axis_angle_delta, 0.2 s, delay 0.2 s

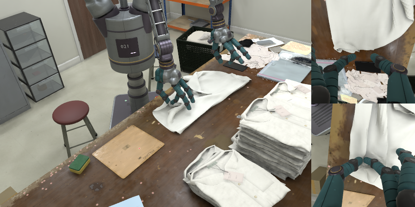R 582 260 810, 3 2 -100, 41 91 3, 0, tips 0 -16 232, 37 129 230, 0 12 235, -37 129 230. L 257 658 863, 20 17 -97, -74 -62 -26, 53, tips 0 42 232, 37 -164 207, 0 -39 235, -37 -164 207. Camera 1999 247 1851, -80 -4 -60, 2 99 -10

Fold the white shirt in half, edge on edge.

right position: 0.1 0.0 0.1; thumb: 0.0 2.3 -1.1; index: 0.0 -0.5 0.2; middle: 0.0 -3.6 -1.9; ring: 0.0 -0.5 0.2
left position: 0.0 0.0 0.0; gripper: 5.3; thumb: 0.0 0.0 0.0; index: 0.0 0.0 0.0; middle: 0.0 0.0 0.0; ring: 0.0 -0.1 -0.1
